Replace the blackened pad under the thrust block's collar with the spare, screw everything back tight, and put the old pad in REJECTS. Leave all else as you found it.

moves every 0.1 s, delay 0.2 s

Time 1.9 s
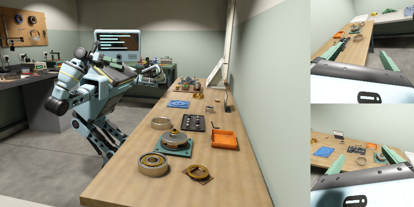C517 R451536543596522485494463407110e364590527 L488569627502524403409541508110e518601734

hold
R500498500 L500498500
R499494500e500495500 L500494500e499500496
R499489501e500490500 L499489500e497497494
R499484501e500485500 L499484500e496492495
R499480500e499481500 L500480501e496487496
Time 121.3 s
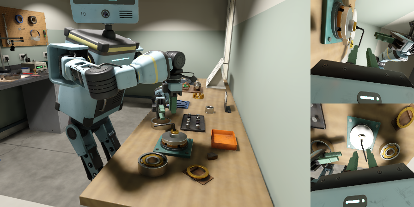C517 R517578465500600500515500401026e454536424 L506591491507501400500400499026e527572617

hold
hold
hold
hold
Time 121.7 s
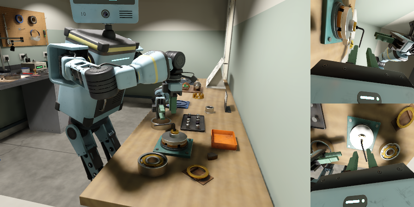C517 R517578465500600500515500401026e454536424 L506591491507501400500400499026e527572617

hold
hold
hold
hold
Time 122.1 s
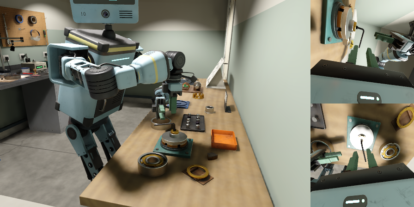C517 R517578465500600500515500401026e454536424 L506591491507501400500400499026e527572617

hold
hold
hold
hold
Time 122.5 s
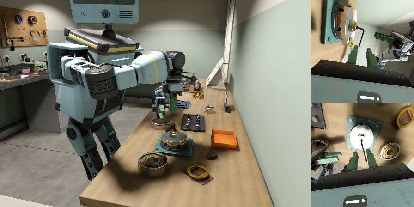C517 R517578465500600500515500401026e454536424 L506591491507501400500400499026e527572617

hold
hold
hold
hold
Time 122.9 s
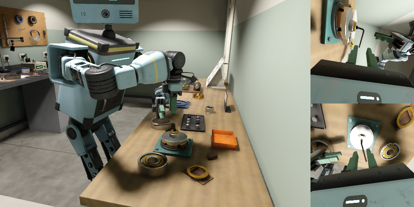C517 R517578465500600500515500401026e454536424 L506591491507501400500400499026e527572617

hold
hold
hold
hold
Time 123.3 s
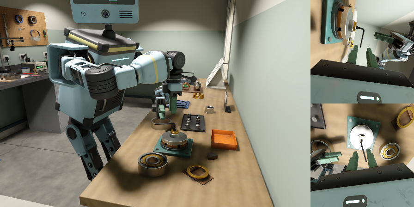C517 R517578465500600500515500401026e454536424 L506591491507501400500400499026e527572617

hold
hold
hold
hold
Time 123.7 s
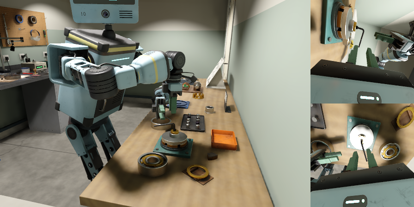C517 R517578465500600500515500401026e454536424 L506591491507501400500400499026e527572617

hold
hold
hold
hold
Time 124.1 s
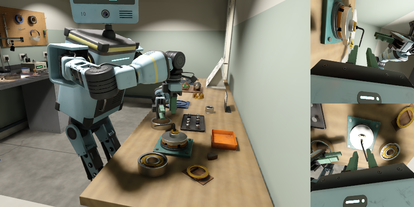C517 R517578465500600500515500401026e454536424 L506591491507501400500400499026e527572617

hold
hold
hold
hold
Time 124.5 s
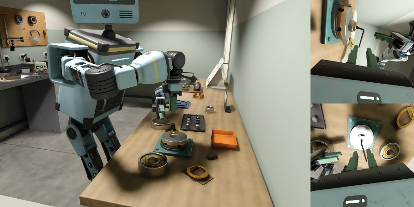C517 R517578465500600500515500401026e454536424 L506591491507501400500400499026e527572617

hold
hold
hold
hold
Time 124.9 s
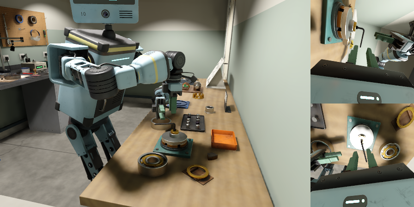C517 R517578465500600500515500401026e454536424 L506591491507501400500400499026e527572617

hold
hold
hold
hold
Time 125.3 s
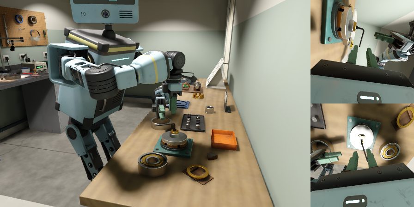C517 R517578465500600500515500401026e454536424 L506591491507501400500400499026e527572617

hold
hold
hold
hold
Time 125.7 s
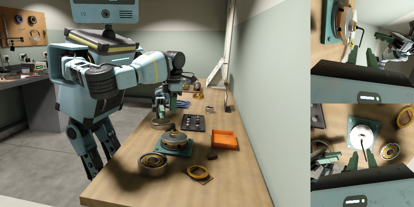C517 R517578465500600500515500401026e454536424 L506591491507501400500400499026e527572617

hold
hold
R505501496500499498500 L500500492500499500500
R512503490501498495524 L501500481500497500500
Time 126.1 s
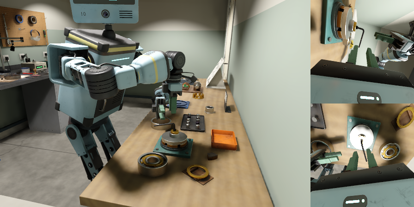C517 R517578465500600500515500401026e454536424 L506591491507501400500400499026e527572617

R520505481502497492500 L501500467499495500500e500503464
R528506474503496488500 L501501457499494500500e498503454
R534507469504495485500 L501500457500494500500
R537508467504495484500 L502500462500495500500
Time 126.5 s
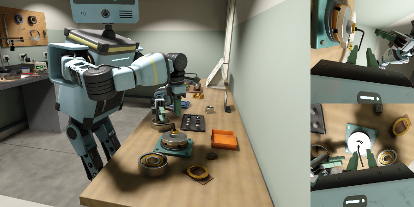C517 R523580459509600501518500402026e452537423 L507591481512500401500400500026e527573608

R537508467504495484500 L503500472
R535509470503495485500 L503500480
R528514476502496487500 L503500488
R520518483501497490500 L502499493
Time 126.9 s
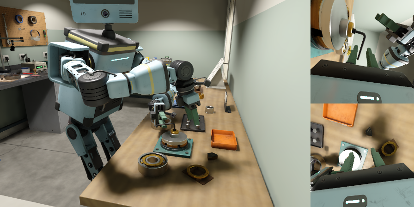C517 R538584445530595508526500403050e449541421 L508591466518500402500400500026e525574592

R511524490 L500500496
R505527497501500498500 L500500499500500500474
R501529500
R500526501
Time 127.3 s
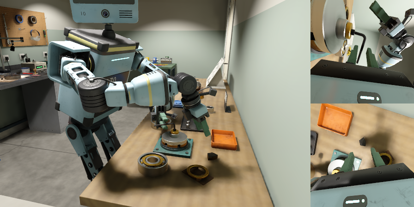C517 R545594438540591511529499404050e448548422 L508591463518500402500400500024e524574589

R500519501
R500512500
R500505500
R500502500
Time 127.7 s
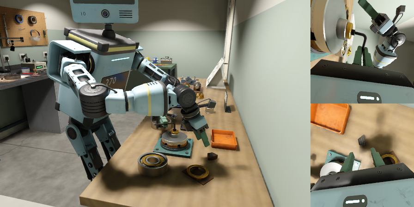C517 R545603438540591511529499404050e447552422 L508591464518500402500400500006e524574589

hold
hold
hold
R505506501500500500496 L500498500
R511513503500499500500 L500496500
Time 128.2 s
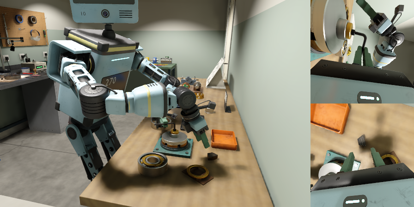C517 R545603438540591511529499404050e447552423 L508591464518500402500400500006e524574589

R516522505 L500494500
R519527506500499499500 L500492500
R517528505 L502493501501500500500
R513523503 L505494504502501499500e508487503
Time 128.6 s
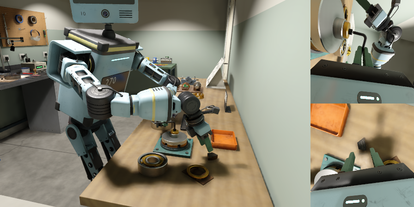C517 R551612440540591512531499405046e453555428 L508588464518500402500400500006e525573589

R507515502500500500500 L512495511504504496500e514479512
R503508502 L520497518507507494500e518472521
R502503501 L529500525509509492500e519468530
R501501500500500500460 L534501529511511490500e516468534
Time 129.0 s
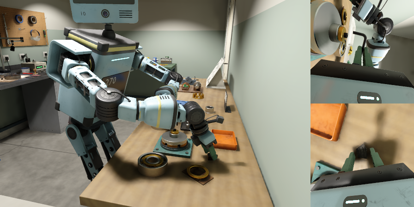C517 R555619441540591512531499405046e457558432 L512587467514504401496400496006e528568591

R500500500500500500460 L535503531511512489500e511474535
R500499500500500500460 L535503530510513489500
L533505529510513489500
L533506529509513489500
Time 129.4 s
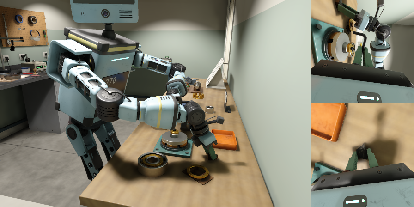C517 R555619441540591512531499405029e457558433 L526588479500518402479404483006e535555605

L531506528509513489500
L529507528509513489500
L527506526509513488500
L526507525509512488500
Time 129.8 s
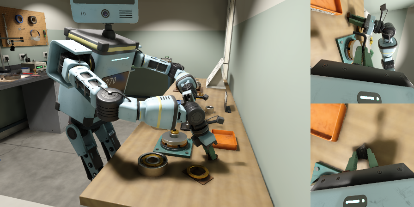C517 R555619441540591512531499405029e457558433 L540590492485532407459412476006e534556616

L525507522509512488500
L524508522509512488500
L521508520509512488500
L519508519510511487500
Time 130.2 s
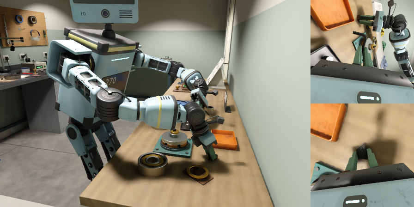C517 R555619441540591512531499405029e457558433 L553593504475550417438426475006e535553618

L518509517511511487500
L518509516511511487500
L516509516511511488500
L515508515511511488500
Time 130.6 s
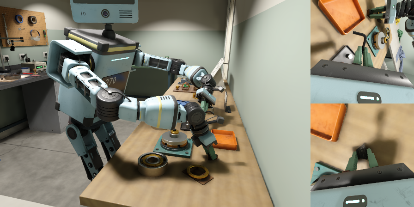C517 R555619441540591512531499405029e457558433 L561597511473566430421443477006e536548615

L514508514511510488500
L514508514511510488500
L513509513512510489500
L512509512512510489500
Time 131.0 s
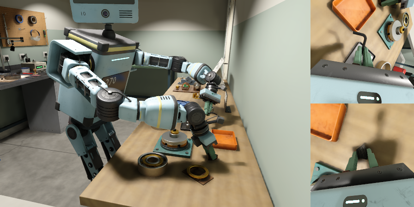C517 R555619441540591512531499405029e457558433 L567600517476579444410460482006e537544611

L511509511513511489500
L511509512513511489500
L511509511513510490500
L511509511513510490500
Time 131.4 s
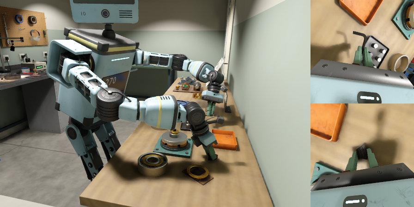C517 R555619441540591512531499405029e457558433 L572604522482591464403478491006e538540605

L510509511514510491500
L510510511514510491500
L509513510512509492500
L508517508511508493500
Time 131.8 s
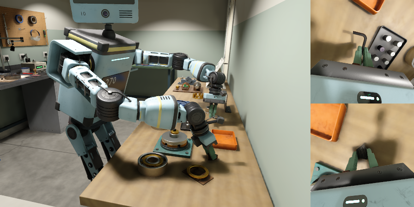C517 R555619441540591512531499405029e457558433 L577608527492598485400492503006e538537598

L505521505508506496500
L502521503504503498500
L501517502
L501511500500500499500
